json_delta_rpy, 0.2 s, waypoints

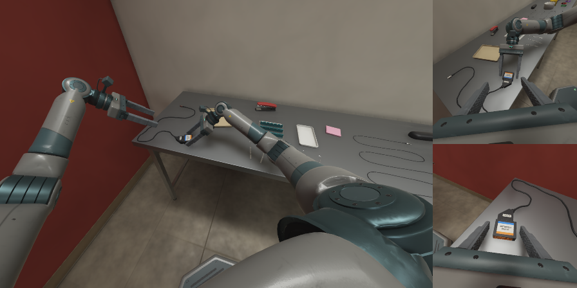R 732 -192 880, 29 68 -67, 92 -39 0, 86. L 757 -49 1045, -5 -76 -64, -100 6 0, 91. Camera 129 -40 1431, 62 -34 -70, -48 -88 0

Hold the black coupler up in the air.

{"right": {"position": {"x": 0.0, "y": -0.3, "z": -0.2}, "rotation": {"roll": 0.0, "pitch": 0.0, "yaw": 0.2}}}
